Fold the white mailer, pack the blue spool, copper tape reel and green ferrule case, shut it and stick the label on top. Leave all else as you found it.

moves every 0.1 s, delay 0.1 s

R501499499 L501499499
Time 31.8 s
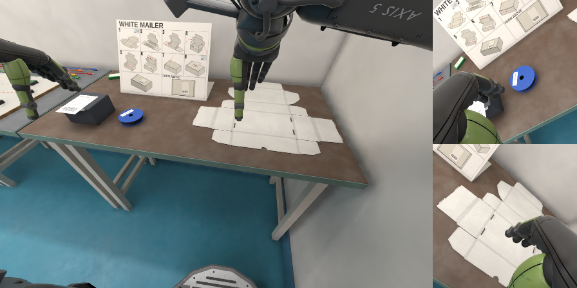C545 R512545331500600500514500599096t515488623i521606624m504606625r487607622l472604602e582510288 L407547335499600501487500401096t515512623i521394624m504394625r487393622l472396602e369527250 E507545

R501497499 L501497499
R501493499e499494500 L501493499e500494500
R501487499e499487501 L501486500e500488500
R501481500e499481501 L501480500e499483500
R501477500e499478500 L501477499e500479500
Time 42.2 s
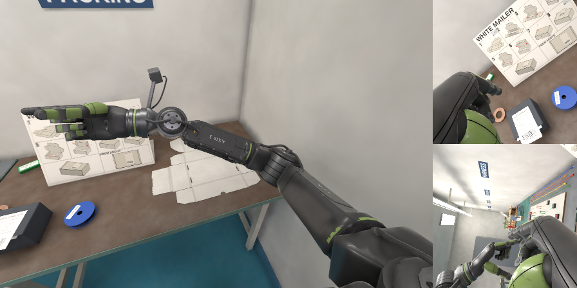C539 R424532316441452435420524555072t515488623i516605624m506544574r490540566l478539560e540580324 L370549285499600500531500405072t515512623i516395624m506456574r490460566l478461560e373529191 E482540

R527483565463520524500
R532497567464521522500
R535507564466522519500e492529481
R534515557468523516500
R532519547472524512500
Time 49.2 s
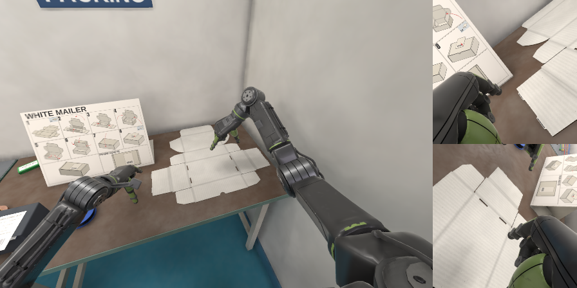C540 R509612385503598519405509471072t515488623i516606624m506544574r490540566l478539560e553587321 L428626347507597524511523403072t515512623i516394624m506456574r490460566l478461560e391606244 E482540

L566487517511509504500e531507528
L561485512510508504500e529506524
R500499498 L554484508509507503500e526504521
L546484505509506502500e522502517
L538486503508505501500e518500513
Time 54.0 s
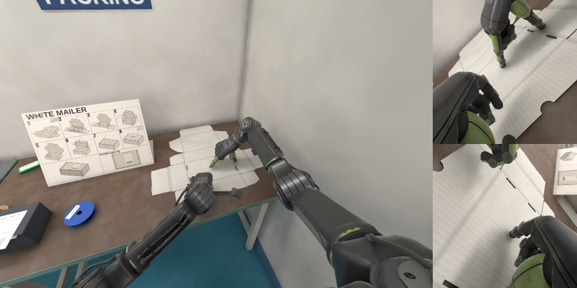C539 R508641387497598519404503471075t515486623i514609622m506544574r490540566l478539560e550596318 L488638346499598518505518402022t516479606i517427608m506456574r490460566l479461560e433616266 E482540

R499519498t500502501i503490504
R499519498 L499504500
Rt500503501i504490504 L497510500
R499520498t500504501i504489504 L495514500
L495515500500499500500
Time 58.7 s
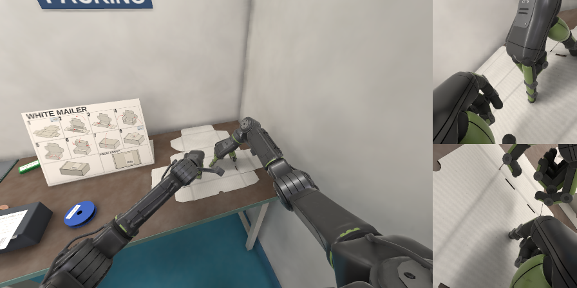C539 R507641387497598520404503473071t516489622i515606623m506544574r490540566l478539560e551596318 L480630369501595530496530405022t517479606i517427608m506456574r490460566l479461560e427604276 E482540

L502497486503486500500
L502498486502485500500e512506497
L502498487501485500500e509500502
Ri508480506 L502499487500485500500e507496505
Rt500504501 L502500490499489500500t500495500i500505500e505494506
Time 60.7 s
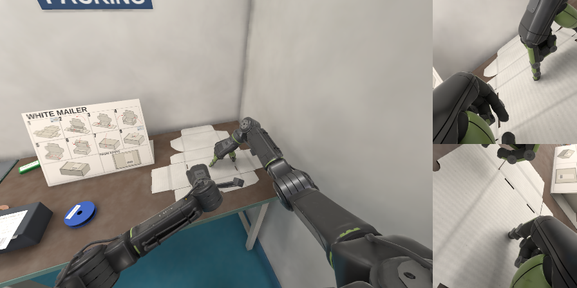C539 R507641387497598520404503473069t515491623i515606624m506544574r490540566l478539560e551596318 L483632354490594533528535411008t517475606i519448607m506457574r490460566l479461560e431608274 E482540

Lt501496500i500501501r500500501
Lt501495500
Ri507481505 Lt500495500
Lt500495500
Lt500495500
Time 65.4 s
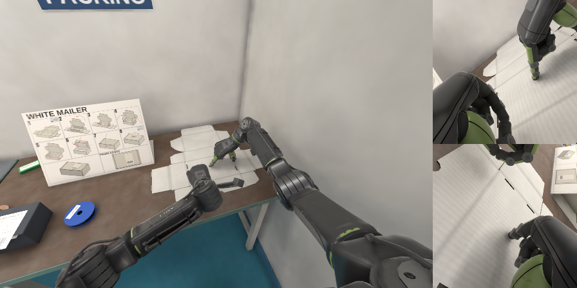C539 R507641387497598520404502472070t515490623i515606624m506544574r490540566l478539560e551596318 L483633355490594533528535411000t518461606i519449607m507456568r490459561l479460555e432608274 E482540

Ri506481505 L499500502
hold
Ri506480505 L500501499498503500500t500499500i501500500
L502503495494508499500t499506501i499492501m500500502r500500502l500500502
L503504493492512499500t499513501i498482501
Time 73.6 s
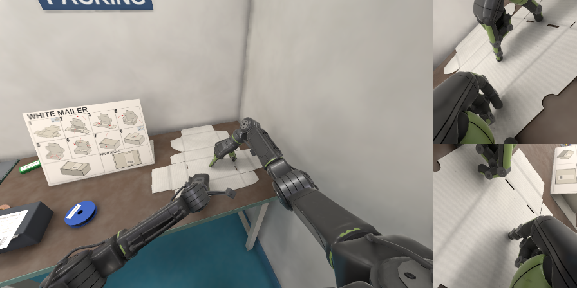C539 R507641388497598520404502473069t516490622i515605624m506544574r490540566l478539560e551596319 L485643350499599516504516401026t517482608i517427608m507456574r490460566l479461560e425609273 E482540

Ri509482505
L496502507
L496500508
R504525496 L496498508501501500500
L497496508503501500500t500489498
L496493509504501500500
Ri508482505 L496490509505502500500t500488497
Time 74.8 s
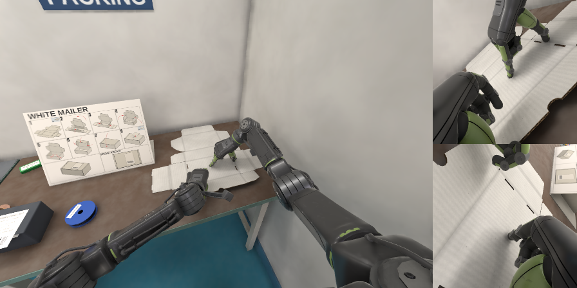C539 R507641388497598521404502473069t516489622i515604624m506544574r490540566l478539560e551596319 L485635352502595531497531405031t520488610i517427608m507456574r490460566l479461560e421608272 E482540

L492487524513503499500
Ri510485504 L491493527512503499500
L496498522509505499500t498497499
R506526496i508486504 L498496511506503500500t498504501
R506525495t499502500i507487504 Lt499506501
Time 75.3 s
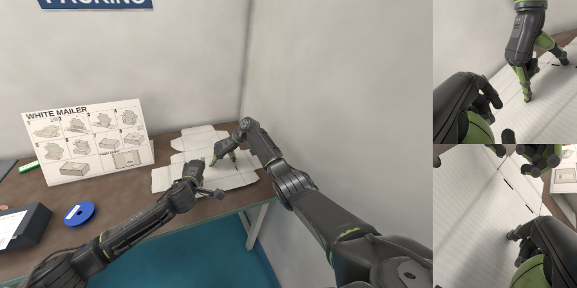C539 R507640387497598520404502473069t519489622i517603625m506544574r490540566l478539560e551596317 L482629361506588548490548413017t517474606i517427608m507456574r490460566l479461560e417607270 E482540

R506524495
Rt499502500i507487503
Rt499502500i507487503
L500500501
Ri506486504
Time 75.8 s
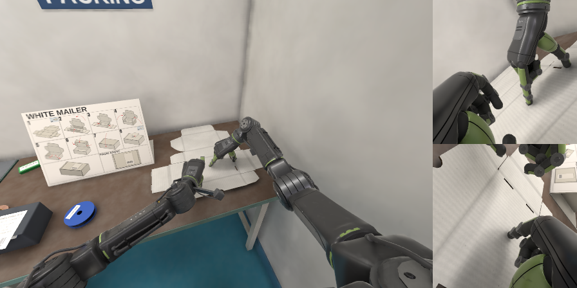C539 R507640387497598520404502473069t518491622i516606624m506544574r490540566l478539560e551596318 L482629361506587549490549414022t517479606i517427608m507456574r490460566l479461560e416607270 E482540

Rt498501500
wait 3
Ri506485505
hold
Rt498501501
hold
hold
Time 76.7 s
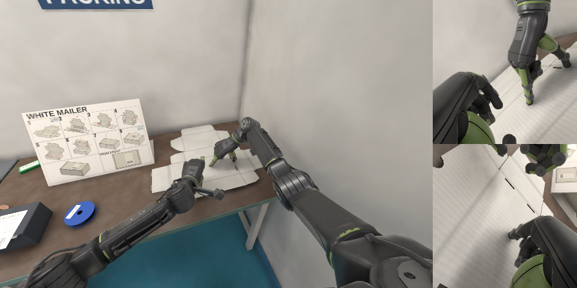C539 R507640387498598520404503473068t517491622i515606624m506544574r490540566l478539560e551596318 L482629361506587549490550414022t517479606i517427608m507456574r490460566l479461560e416607270 E482540

Rt498501500
hold
Rt497501500
hold
hold
R504523496
Ri507486504
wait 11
Ri508485505
hold
Rt497501500
Ri507484505
hold
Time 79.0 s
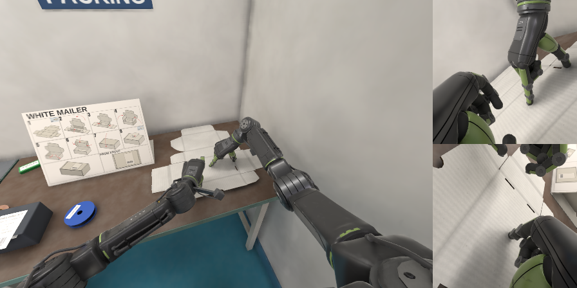C539 R507641387498598520404503473068t516491623i515605624m506544574r490540566l478539560e551596318 L482629361506587549490549414022t517479606i517427608m507456574r490460566l479461560e416607270 E482540

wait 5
Ri508485505
hold
Ri508486504
hold
hold
hold
hold
Rt499501500i508484505
hold
hold
hold
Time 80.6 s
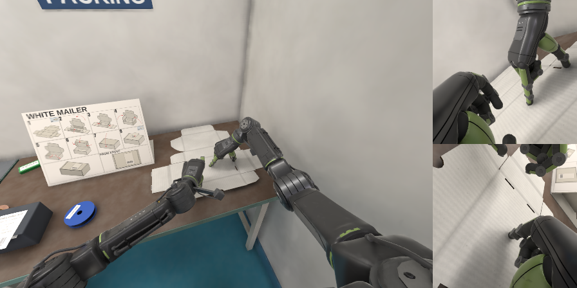C539 R507641387498598520404503473068t515491623i515606624m506544574r490540566l478539560e551596318 L482629361506587549490549414022t517479606i517427608m507456574r490460566l479461560e416607270 E482540

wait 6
Rt499501500
hold
hold
hold
hold
Ri507485504
hold
Ri508486504
Ri508488503
Rt500502500i508489503
Ri508490503
Ri508491503
hold
Ri508492502
Ri508493502
Ri508494502
hold
Ri508495502
Ri508495502
Rt501501500i509496501
hold
Ri508497501
hold
Ri508497501
Ri508498501
hold
hold
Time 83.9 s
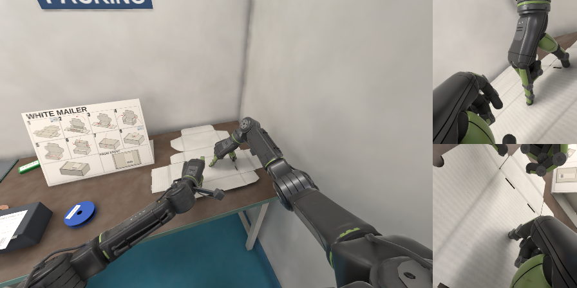C539 R507641387498598520404503473068t515492622i515606623m506544574r490540566l478539560e551596318 L482629361506587549490549414022t517479606i517427608m507456574r490460566l479461560e416607270 E482540

Rt502500501i509499501
hold
hold
Ri508499500
hold
hold
hold
Ri508500500
hold
Rt502499500i508500500
hold
Rt503499500
Ri508501500
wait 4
Ri508501500
hold
Ri508502499
hold
hold
L501503494497499500500
L504507484493497500500
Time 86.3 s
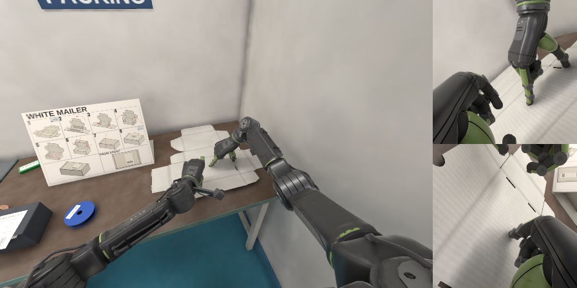C539 R508641387499598521404504473067t516493623i515608623m506544574r490540566l478539560e551596318 L482629361506587549490549414022t517479606i517427608m507456574r490460566l479461560e416607270 E482540

L506510478490495501500
L506511477489495501500e507503500
L505514479488495501500e507502501
L504516483486496500500
L503519489486496500500
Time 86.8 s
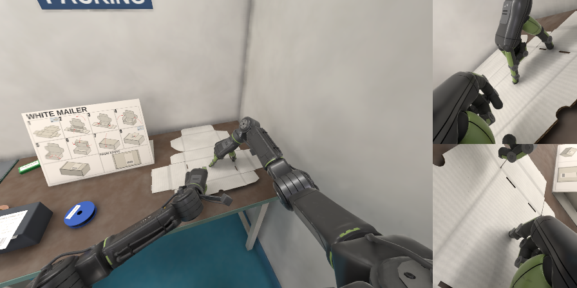C539 R508641387499598521404505473067t516494623i515608623m506544574r490540566l478539560e551596318 L484635350501594534497534406022t517479606i517427608m507456574r490460566l479461560e419609269 E482540

L501520495489497500500
L500515499493498500500
L499507501
Ri507502499 L499502501499500500500
hold
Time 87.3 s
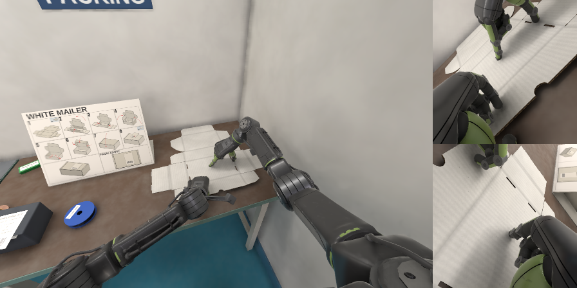C539 R508641387499598521404505473067t516494623i515608623m506544574r490540566l478539560e551596318 L485643346500598518502518402022t517479606i517427608m507456574r490460566l479461560e423610270 E482540

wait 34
Ri507501499
hold
hold
hold
hold
hold
hold
hold
hold
hold
hold
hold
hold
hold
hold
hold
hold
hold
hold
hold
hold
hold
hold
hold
L498501505499499500500
L497502509
L497501509
Ri506501500 L498501507
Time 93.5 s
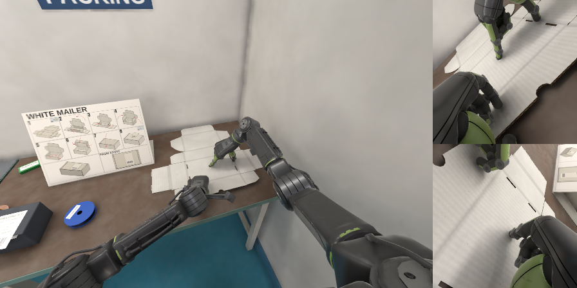C539 R508641387499598521404505473067t516494623i515608623m506544574r490540566l478539560e551596318 L484643348500599517503517401022t517479606i517427607m507456574r490460566l479461560e423609271 E482540

L499500505
L498498504
L498496505501501500500
L498494505502501500500
Ri507501500 L498492506503502500500
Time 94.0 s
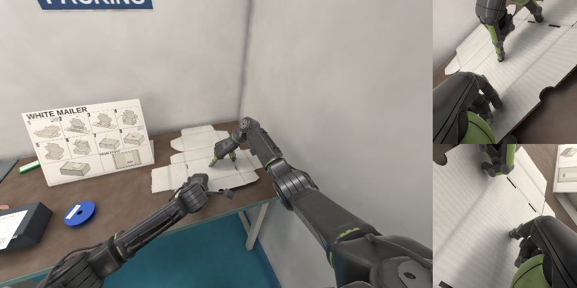C539 R508641387499598521404505473067t515494623i515608623m506544574r490540566l478539560e551596318 L484642349500598517502517402023t517480607i517427607m507456574r490460566l479461560e423609271 E482540

L498491507504502500500t499499499
L497489508506502500500
L497488509507503500500t499498499
L497487511508503500500e492495502
L496487513509503499500
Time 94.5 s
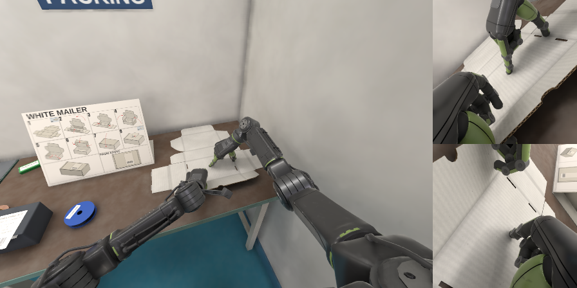C539 R508641387499598521404505473067t515494623i515608623m506544574r490540566l478539560e551596318 L484637353500596526498527404023t517480607i517427607m507456574r490460566l479461560e421608271 E482540

Ri508501500 L495487514510503499500
L495488515510504499500t498497499
L495489516509504499500
L494491517507504499500
L494495519503504500500
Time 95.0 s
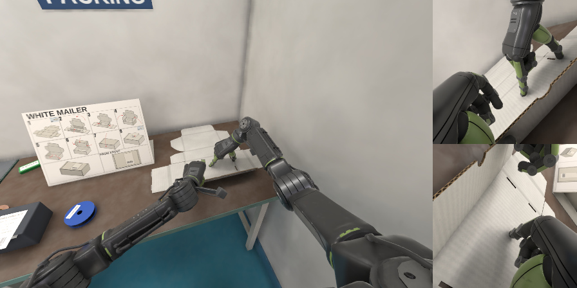C539 R508641388499598521404505473067t515494623i515608623m506544574r490540566l478539560e551596318 L482630360505590544491544411023t517480606i517427607m507456574r490460566l479461560e417606271 E482540

L493498522498505501500
L493501523493504501500t499497499
L493504523490502501500
L494507523488500502500
L494508521489500502500
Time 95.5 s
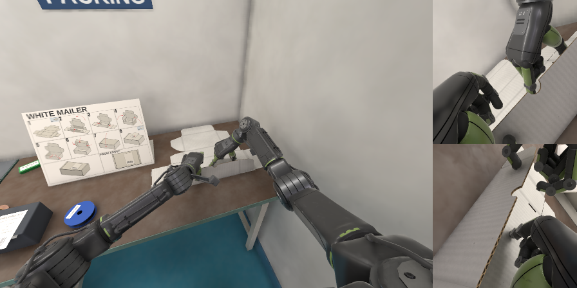C539 R508641387499598521404505473067t515493623i515608623m506544574r490540566l478539560e551596318 L480629369506593537486538408023t517479606i517427607m507456574r490460566l479461560e418600277 E482540

L496506513493500501500t499497500e506486512
L497503504497499500500e501494504
L499499495501494500500
Ri508501500 L500498489503489500500
L500498486503486500500
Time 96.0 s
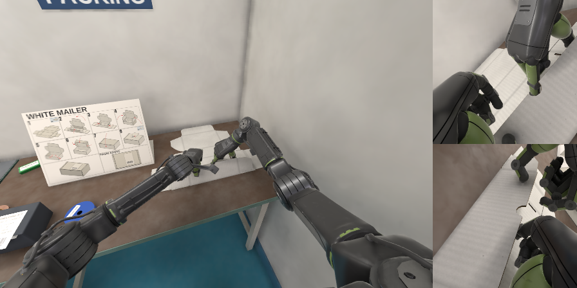C539 R508641387499598521404505473067t516493623i515608623m506544574r490540566l478539560e551596318 L478631373503596528489529405021t516477606i517427607m507456574r490460566l479461560e421595281 E482540

L501498485503485500500
L501498486502485500500t499501500
L501499486501485500500t500501501
L501499487501485500500t500501501
L501500488500486500500i500505500e512504501
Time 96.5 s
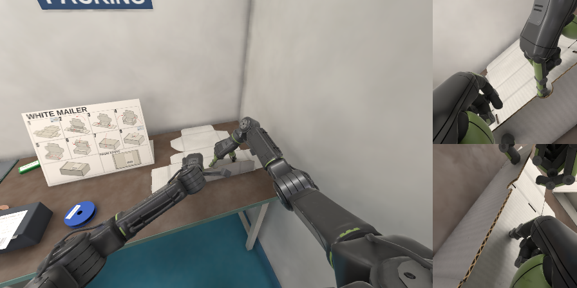C539 R508641387499598521404505473067t515493623i515608623m506544574r490540566l478539560e551596318 L479629364494594533517534407021t516478606i517427607m507456574r490460566l479461560e427603278 E482540

L501501492499492501500t500501500
L500503496499497501500i501505500
L501503497i501505500
L501503497i501505500
L501503498i500505500
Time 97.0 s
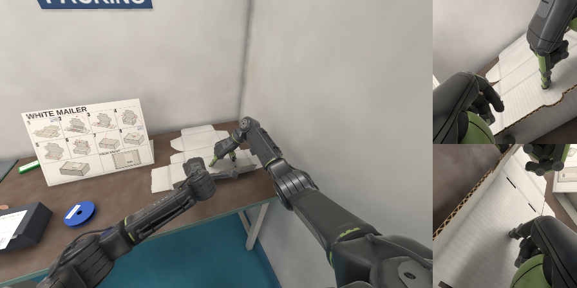C539 R508640387499598521404505473067t516493623i515608623m506544574r490540566l478539560e551596318 L479629360490594533527534410019t516479607i518434608m507456574r490460566l479461560e429603278 E482540

L500503498t501500500i500505500
L500503498i500505500
Ri508501500 L500503498i501505500
L500502498i501505500
L500502498i501505500
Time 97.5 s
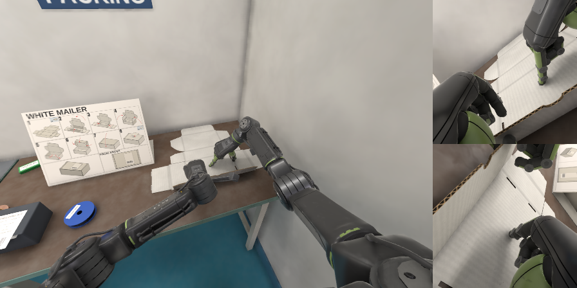C539 R508640387499598521404505473067t516493623i515608623m506544574r490540566l478539560e551596318 L480631358490594532526534410015t517479607i518441608m507456574r490460566l479461560e429604277 E482540

Ri509501500 L500503498i500505500
L500503498i500505500
L500503498t500497499i500501499
L500503498t500491498i501506496m500500498r500500498l500500498
Lt500495500i500501500m499500500r499500500l500501500
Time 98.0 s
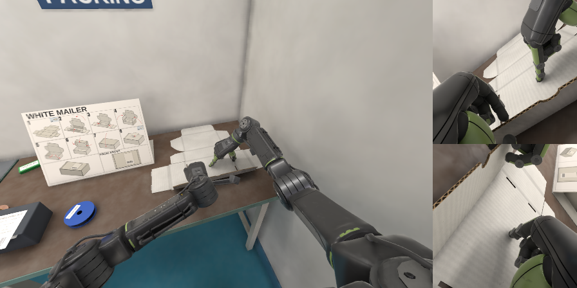C539 R508640387499598521404505473067t516493623i515608623m506544574r490540566l478539560e551596318 L480632357490594532526534410012t517478606i519448608m507456574r490460566l479461560e428605276 E482540

Lt501495500i500501501
Lt501496501m500500501r500500501l500500501
Lt501495500
Lt500495500
Lt500495500
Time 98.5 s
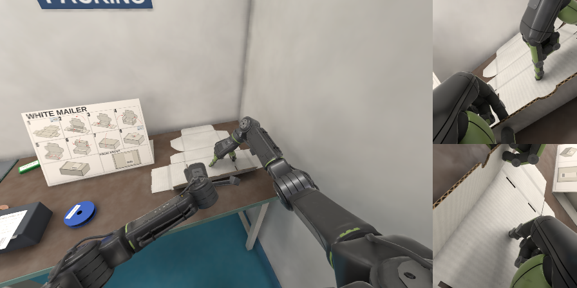C539 R508640387499598521404505473067t516493623i516608623m506544574r490540566l478539560e551596318 L480632356490594532526534410001t518469606i519449608m506457574r490460566l479461560e428605276 E482540

Ri508501499 Lt500497498i501503498l500500499
Lt501491495i502509494m500500497r500500498l500500498
Lt502486491i503514490r500500497l501500497
Lt502485491m500500497r500500497
Lt502484491i504515489m500500497r500500497l501499497
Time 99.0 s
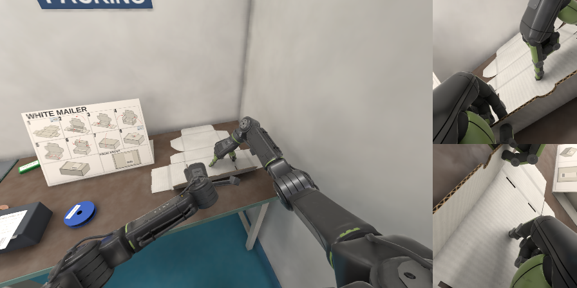C539 R508640387499598521404505473067t516493623i515608623m506544574r490540566l478539560e551596318 L480632356490594533526534410000t518465605i520451607m507456572r490460564l479461557e428605276 E482540

Li503515489m500500497r500500497
Lm500500497r500500497l500500498
Lm500500497r500500497l500500498
hold
Lm500500497r500499497l500499498
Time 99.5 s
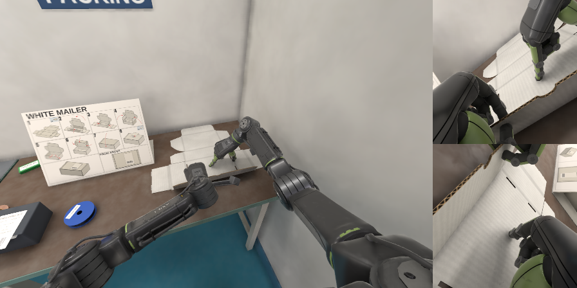C539 R508640387499598521404505473067t516493623i515608623m506544574r490540566l478539560e551596318 L480632356490594533526534410000t518465606i520451607m507455568r490460559l479460553e428605276 E482540

hold
Lm500500497l500499498
Ri507502499
Ri507502499 Lm500500497r499499499l500499499
Ri507502499
Ri507502499
Ri507502499 Lr500498499
Ri507502499
Ri507502499
Ri507502499
Ri507502499
Ri507501499
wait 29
R503517495
R504512496
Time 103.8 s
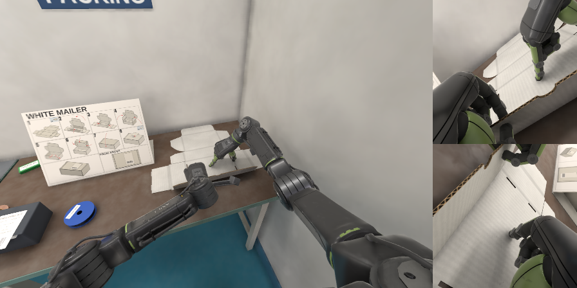C539 R508640387499598521404505473067t516494623i515608623m506544574r490540566l478539560e551596318 L480632357490594533526534410000t518465606i520451607m507455563r490457556l478458551e428605276 E482540

R503507496i507501500
R502502496
R502496496t499497500i506499500
R502491496t497496500 L500501498
R501492495 L499501496
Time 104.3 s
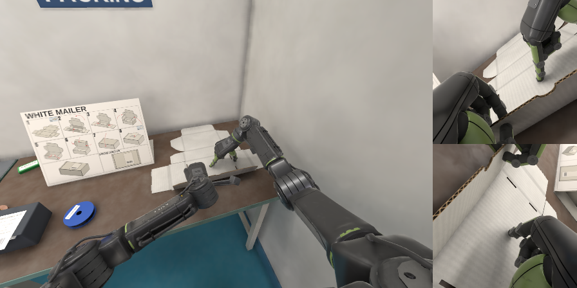C540 R509639386501598519404507473069t518491623i519608623m506544574r490540566l478539560e552596317 L481632356490594532526534410000t518465606i520451607m507455563r490457556l478458551e429605275 E482540

R500495492t498498500i498502499 L499501493
R499498487i495501499 L498500488
R498498483i495501499 L498500483
R498498478 L497500478
R498498475 L497500474t501484491i503516488
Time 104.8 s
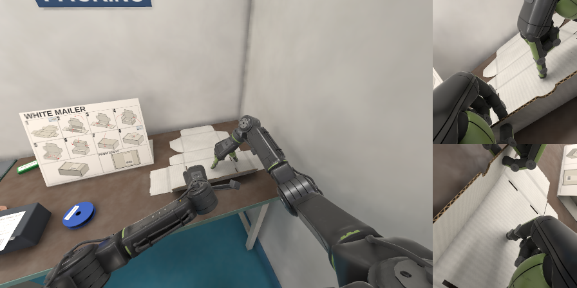C540 R509638381503598519404509472071t515488623i517603625m506544574r490540566l478539560e554600313 L480632351490594533526534410000t518465606i520451607m507455563r490457556l478458551e427607272 E482540

R498498472 L496499472e489505490
R498499470i499504499 L496499471e489505490
R498499469499501500500 L496500470e490506489
R498499470 L497500470500501499500
R498498472 L497499471
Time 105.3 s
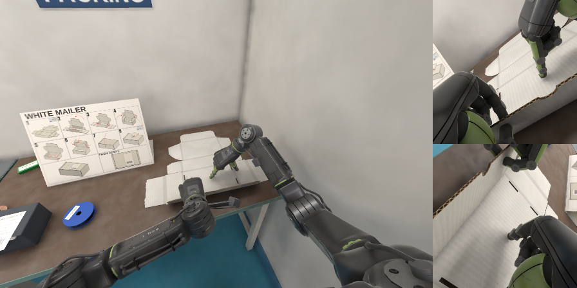C540 R507638366504598519404509472072t515488623i515605624m506544574r490540566l478539560e560609305 L479632337490594533526534410000t517465606i520451607m507455563r490457556l478458551e421611267 E482540

R498499474 L497499474499500500500
R498499477500500500500 L498500478
R498499482 L498500482
R499499487 L498500487
R499499492 L499499491
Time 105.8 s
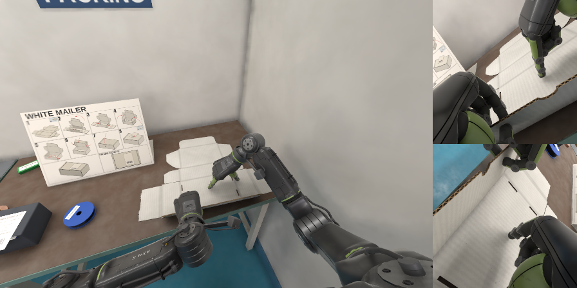C539 R506637354503598519404509473072t515488623i515606624m506544574r490540566l478539560e564615298 L478633324491594533525534409000t517465606i520451607m507455563r490457556l478458551e418614261 E482540

R499499496 L499499495
hold
hold
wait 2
R498499498
R497498498 L499500499
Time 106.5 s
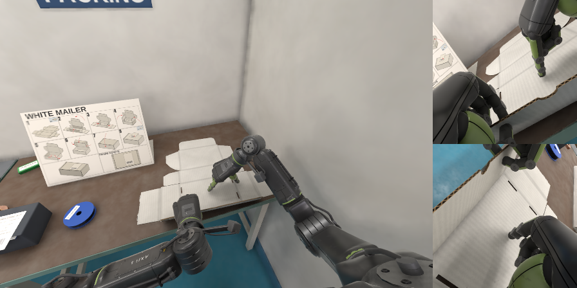C539 R506637352504598519404509473072t515488623i515606624m506544574r490540566l478539560e565615297 L478633322491594532525534409000t517465606i520451607m507455563r490457556l478458551e418615260 E482540

hold
hold
hold
R501502499500502500500
R503508497500506500500
R503510497500506500500
